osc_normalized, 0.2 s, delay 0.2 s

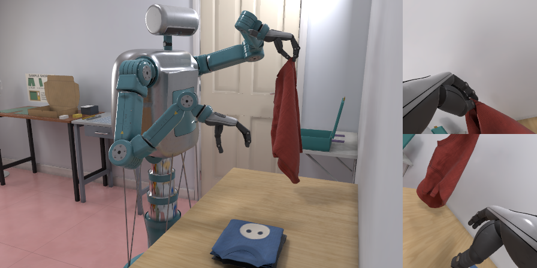R 424 -213 259, 27 10 -96, 92 27 29, 77, tips 15 0 125, 21 91 125, 4 93 125. L 553 64 545, 38 13 -92, -83 -38 -40, 0, tips 14 -47 122, 25 -53 124, 5 -56 124. Base. Camera 799 -1299 580, -40 88 -24, 91 42 0

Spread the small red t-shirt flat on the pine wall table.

[0.029, 0.041, -0.010, 0.015, -0.068, 0.061, -0.36, 0.000, 0.011, 0.000, 0.000, -0.008, 0.000, 0.000, -0.019, 0.000, 0.031, 0.029, 0.013, -0.015, 0.071, 0.125, 1.00, 0.000, 0.000, 0.000, 0.000, 0.000, 0.000, 0.000, 0.000, 0.000, 0.000, 0.000, 0.000]
